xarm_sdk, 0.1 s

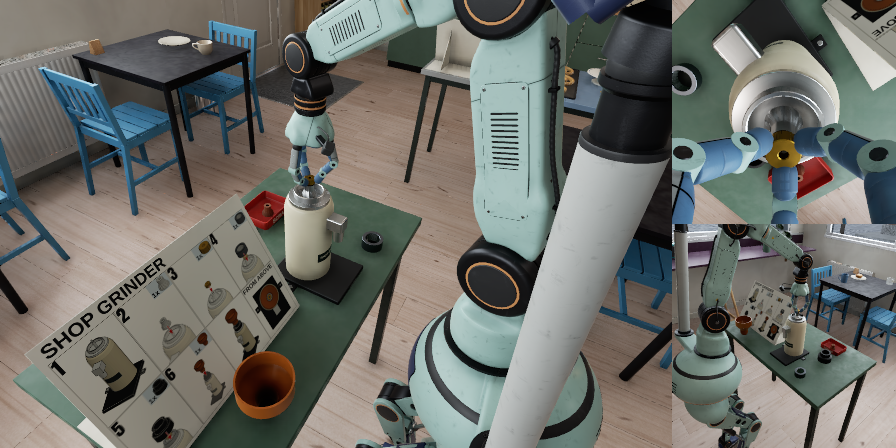R 382 -107 277, -1 0 -100, 93 36 -1, 17, tips 0 -17 145, 14 8 145, -14 9 145. Base. Camera 35 508 742, 32 -70 -64, -89 -46 6
arm.set_servo_cartesian([382.1, -106.8, 277.0, -179.6, 0.0, 111.2])
arm.set_gripper_position(101)
arm.move_thumb(0.0, -16.9, 145.1)
arm.move_index(14.2, 8.0, 145.0)
arm.move_middle(-13.7, 8.6, 145.2)
base.move(0.0, 0.0, 0.0)

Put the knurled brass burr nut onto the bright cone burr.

arm.set_servo_cartesian([381.9, -106.6, 276.0, -179.5, 0.4, 82.2])
arm.set_gripper_position(11)
arm.move_thumb(0.0, 1.7, 135.3)
arm.move_index(-9.3, -4.9, 129.1)
arm.move_middle(8.9, -5.0, 130.7)
